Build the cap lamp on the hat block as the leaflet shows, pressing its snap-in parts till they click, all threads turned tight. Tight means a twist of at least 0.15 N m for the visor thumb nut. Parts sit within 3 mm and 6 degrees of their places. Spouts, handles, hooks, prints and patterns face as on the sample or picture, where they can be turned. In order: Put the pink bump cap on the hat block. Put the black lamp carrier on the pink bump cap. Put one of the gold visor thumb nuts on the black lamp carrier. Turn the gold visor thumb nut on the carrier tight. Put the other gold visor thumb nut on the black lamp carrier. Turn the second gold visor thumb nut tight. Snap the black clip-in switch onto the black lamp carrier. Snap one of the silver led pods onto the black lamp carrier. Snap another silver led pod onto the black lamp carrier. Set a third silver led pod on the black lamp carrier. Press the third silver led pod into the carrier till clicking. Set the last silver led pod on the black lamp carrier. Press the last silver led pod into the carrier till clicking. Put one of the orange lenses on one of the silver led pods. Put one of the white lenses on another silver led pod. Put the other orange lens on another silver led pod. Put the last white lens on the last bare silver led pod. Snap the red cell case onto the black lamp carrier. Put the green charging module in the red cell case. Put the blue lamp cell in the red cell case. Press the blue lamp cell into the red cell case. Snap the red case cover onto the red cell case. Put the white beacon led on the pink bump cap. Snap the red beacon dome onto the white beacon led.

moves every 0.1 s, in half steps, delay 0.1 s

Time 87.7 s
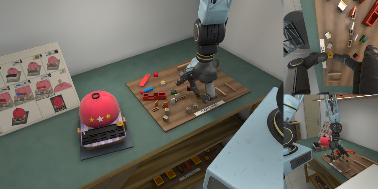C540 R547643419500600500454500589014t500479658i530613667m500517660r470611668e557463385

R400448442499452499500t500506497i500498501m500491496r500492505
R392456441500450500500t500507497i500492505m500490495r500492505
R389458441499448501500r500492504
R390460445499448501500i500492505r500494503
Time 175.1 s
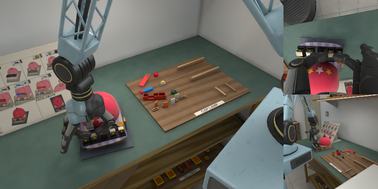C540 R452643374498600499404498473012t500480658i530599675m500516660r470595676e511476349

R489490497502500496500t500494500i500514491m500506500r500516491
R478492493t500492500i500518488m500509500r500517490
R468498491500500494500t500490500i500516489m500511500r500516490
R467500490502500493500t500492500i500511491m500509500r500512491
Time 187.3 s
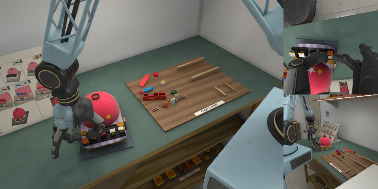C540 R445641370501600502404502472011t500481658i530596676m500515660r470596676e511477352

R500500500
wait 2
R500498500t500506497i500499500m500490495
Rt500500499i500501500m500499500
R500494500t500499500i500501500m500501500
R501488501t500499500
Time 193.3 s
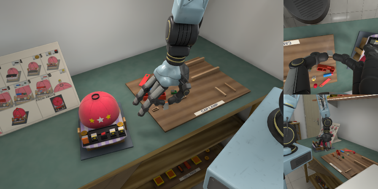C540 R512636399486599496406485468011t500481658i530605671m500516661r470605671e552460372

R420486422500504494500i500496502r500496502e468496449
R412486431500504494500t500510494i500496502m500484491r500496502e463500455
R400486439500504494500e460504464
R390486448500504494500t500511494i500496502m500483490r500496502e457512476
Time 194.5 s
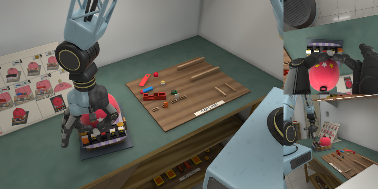C540 R453634371496600498404496473011t500481659i530596676m500516661r470596675e522470356

R494512500
hold
hold
hold
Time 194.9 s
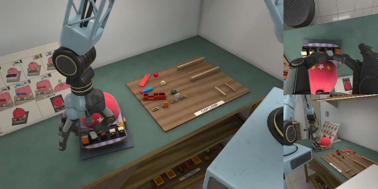C540 R453636371495600498404495473011t500481658i530595676m500516661r470595676e521471356

R501508501497500508500
R503514500495502515500
R505516503495502515500
R503512500497500511500
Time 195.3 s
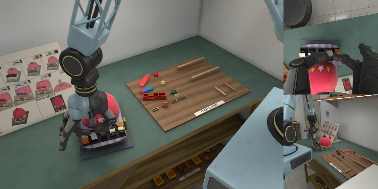C540 R453638371488599496404487474011t500481658i530594676m500516661r470595676e522470361

R500512500
R500510500
R500508500
R500506500
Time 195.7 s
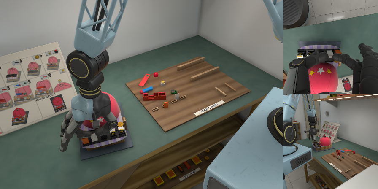C540 R453640371485599495405485474011t500481658i530594676m500516661r470595676e522471363

hold
hold
hold
R500500500t500508495m500486492
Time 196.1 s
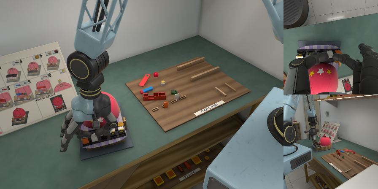C540 R453640371485599495405485474011t500481658i530594676m500516661r470595676e521472363

R500498500t500503499m500495498
R500494500t500499500m500501500
R500490500
R500486500t500498500
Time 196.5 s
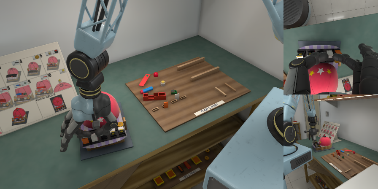C540 R453639371485599495405485474012t500481658i530594676m500516661r470595676e522471363

R497484500t500497500i500509496m500503500r500509496
R487486501501500499500t500496500i500517491m500504500r500517491
R476492500502500496500i500517490r500517490
R470500500503498495500t500499500i500515490r500516489
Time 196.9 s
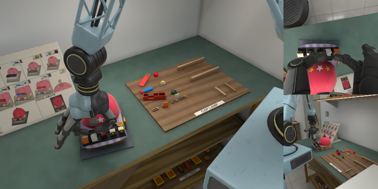C540 R450637371486599496405486474019t500477658i530609669m500520661r470609669e522470361

R472506501i500514489r500514489
R483504499501500499500i500511491r500511492
hold
Rr500503498
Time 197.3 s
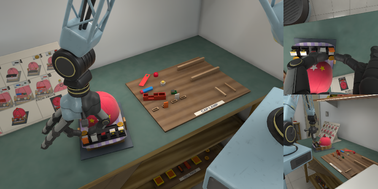C540 R447637371488599497404488473020t500477658i530623658m500520661r470624658e519472359

R500500500i500502499m500500499
hold
R500500497
R503502492
R503504489r500501499
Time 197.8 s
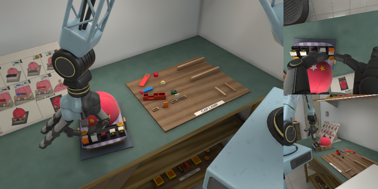C540 R447637371488599497404488473019t500477658i530625657m500520660r470624658e519472359

R502506493
R501508499
R501512501
R503514500
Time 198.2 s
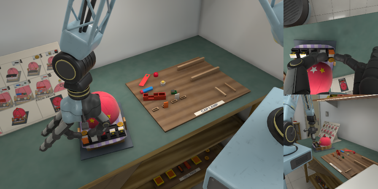C540 R447639370488599497404488473019t500478658i530625657m500520660r470623658e518473359

R504516502t500499500r500502498
R504514502
hold
R499504499t500497503
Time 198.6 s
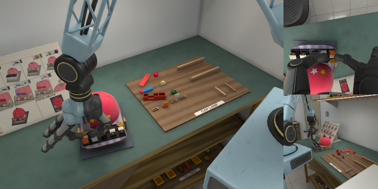C540 R448640370488599497404488473017t500480655i530625657m500520660r470623659e517473359

R496496498500500500500t500496504
R496490498t500496504
R497488500t500496503
R498486504t500498502
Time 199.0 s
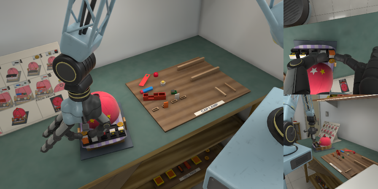C540 R447640370489599497404489473020t500477658i530625657m500520660r470623659e518473358

R498484510t500501499
R497486511
R498492507
hold
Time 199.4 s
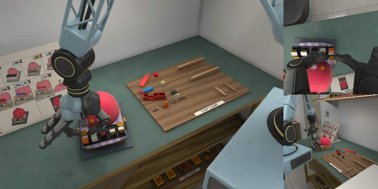C540 R446636371488599497404488473020t500476658i530625657m500520660r470623659e519472359

hold
R507486502
R520472504
R545468508
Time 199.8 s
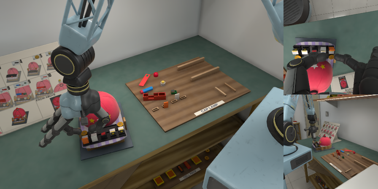C540 R447635372489599497404488473020t500477658i530625657m500520660r470623659e520471359

R576474513500500497500
R606484523
R627492529500500494500
R637504536500502494500
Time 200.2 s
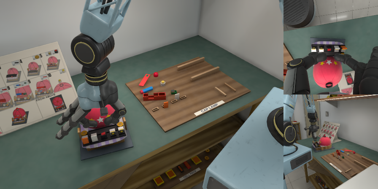C540 R467630376490599497404490473020t500477658i530625657m500520660r470623659e535463360

R636510542500502494500
R634514552502502493500
R628516566502500493500
R616520582500500492500
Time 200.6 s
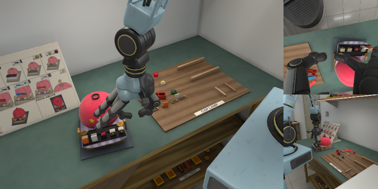C540 R494632386493600498404493474020t500477658i530625657m500520660r470623659e546459365

R603522598502502490500
R584522613502502490500e506514551
R567524617503500492500
R548528608502500493500
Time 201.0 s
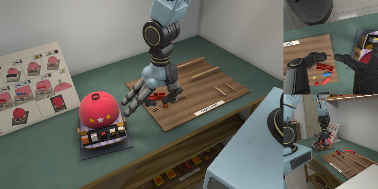C540 R512637408498600499403498474020t500477658i530625657m500520660r470623659e550462376

R533534591
R518534559
R508534530503500497500
R501522510
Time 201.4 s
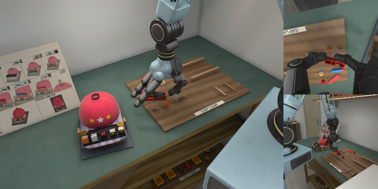C540 R517644421500600499403500474020t500477658i530625657m500520660r470623659e548467387

hold
hold
hold
R500514500500502500500
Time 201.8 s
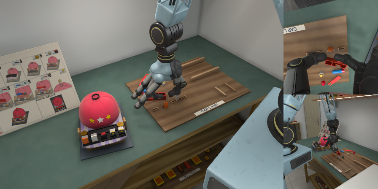C540 R517645421500600500403500474020t500477658i530625657m500520660r470623659e546468388

R500530500
R500536500500502500500
R500530500
R500520500
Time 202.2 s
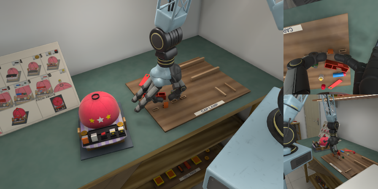C540 R517651421501600500403500476020t500477658i530625657m500520660r470623659e542472392

R500514500
hold
hold
hold
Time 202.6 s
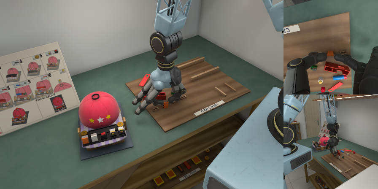C540 R517653421501600500403500476020t500477658i530625657m500520660r470623659e541473393

hold
Rt500502500m500499500r500502498
Rt500505500m500495500
hold
Rt500504500m500495500
Rt500504500m500495500
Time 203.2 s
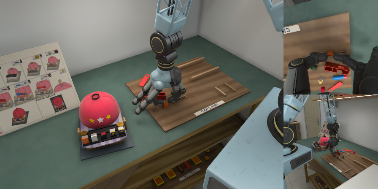C540 R517653421500600500403500476012t500481658i530625657m500516660r470622659e541473393

Rt500501499i500499501m500497499r500502498
R500500500t500501498i500497503m500496497r500500499
R500486500t500503498i500496503m500494497r500499501
R497468497500502500500t500504498i500496503r500499500
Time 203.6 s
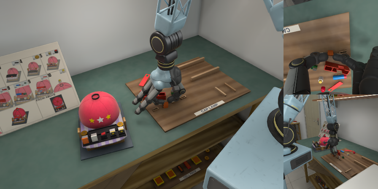C540 R517652421500600500403500476011t500480658i530623659m500515660r470619662e542472392

R491454490500514500500t500505498i500496503m500494498r500499500
R481452479500530500500t500505497i500493505m500493497r500499501
R471460470500556500500t500506497i500492506m500492496r500493505
R467468465499578499500i500492505m500491496
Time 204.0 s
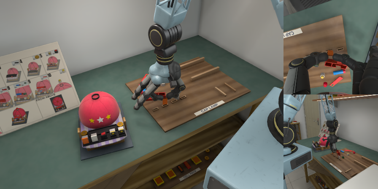C540 R514644419500600500401500490011t500481658i530616664m500515660r470619662e543467382

R464474462499588499500i500494504m500490495r500496503
R464478462499588499500t500507496i500495503m500489494r500495503
R463482461499588499500t500508496i500496503m500488494r500494503
R463484461499590499500
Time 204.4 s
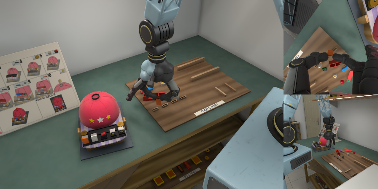C540 R507638411501600499413501549011t500481658i530608669m500515660r470610668e537464370

R460486461499592499500t500509495i500496502m500487493r500496503e467498436
R460486458500594500500i500496502m500486493r500496503e467500436
R459488457499596501500i500496502m500485492r500495503e470502436
R460488458497594500500t500510494i500497502e472502439
